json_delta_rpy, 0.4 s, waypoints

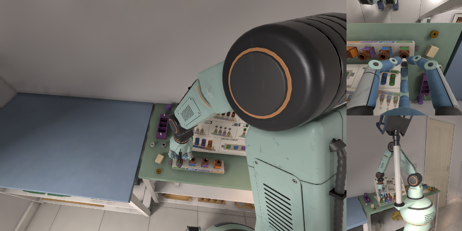R 333 218 913, -1 -1 -100, 50 87 -1, 16, tips 0 -16 146, 14 7 147, -14 8 146. Base. Camera 44 219 1562, 62 7 -78, 11 -99 0

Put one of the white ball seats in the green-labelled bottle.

{"arm": {"position": {"x": 0.9, "y": 0.7, "z": -3.6}, "rotation": {"roll": 0.5, "pitch": -0.1, "yaw": 0.0}, "grip": 0.01, "thumb": {"thumb_x": 0.0, "thumb_y": 3.8, "thumb_z": -1.3}, "index": {"index_x": -6.0, "index_y": -3.0, "index_z": -3.0}, "middle": {"middle_x": 5.2, "middle_y": -2.3, "middle_z": -2.0}}, "base": {"forward": 0.0, "left": -0.2, "turn_left": 0.0}}
